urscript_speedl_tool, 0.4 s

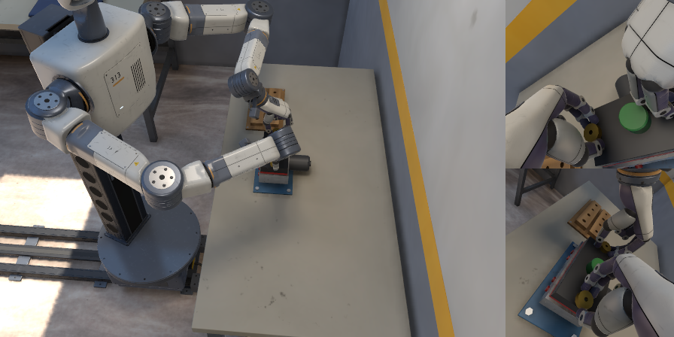R 71 1038 879, 0 100 -1, 5 1 100, 22, tips 14 28 124, 23 65 125, 6 63 125, -10 40 66, -21 39 59. L 80 1039 1008, 0 100 0, -99 0 -12, 21, tips 16 -28 125, 23 -64 125, 6 -64 125, -10 -40 66, -21 -39 59. Base. Camera 1144, 0 77 63, 100 0 0

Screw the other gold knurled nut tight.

speedl(in_tool([0.001, -0.001, -0.002, -0.01, 0.00, 1.54]), a=5) # right
rq_move(254) # right
set_thumb([0.012, 0.084, -0.036]) # right
set_index([-0.005, -0.049, -0.018]) # right
set_middle([-0.002, -0.039, -0.020]) # right
set_ring([0.000, 0.000, -0.010]) # right
set_little([0.002, 0.000, -0.006]) # right
speedl(in_tool([0.000, 0.001, 0.000, 0.00, -0.02, 1.57]), a=5) # left
rq_move(250) # left
set_thumb([0.003, -0.056, -0.025]) # left
set_index([-0.003, 0.031, -0.010]) # left
set_middle([0.000, 0.027, -0.013]) # left
set_ring([0.000, 0.000, -0.010]) # left
set_little([0.001, -0.002, -0.012]) # left
set_base([0.000, 0.000, 0.000])
